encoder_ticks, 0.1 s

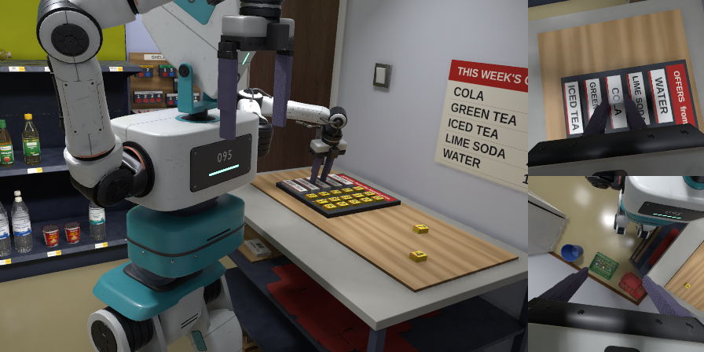R joints 164 22 -123 78 153 -110 46, 340 -153 424, 0 0 -100, 0 100 0, 128. L joints 80 135 -88 101 -99 92 121, 15 692 43, -27 13 -96, 42 91 0, 35. Torso joints 340. Base. Camera 784 -758 584, -54 78 -31, 81 58 5
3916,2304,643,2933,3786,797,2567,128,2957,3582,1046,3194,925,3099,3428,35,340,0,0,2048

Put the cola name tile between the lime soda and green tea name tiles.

3916,2303,643,2933,3786,797,2567,128,2957,3582,1046,3193,925,3099,3428,50,340,0,0,2048
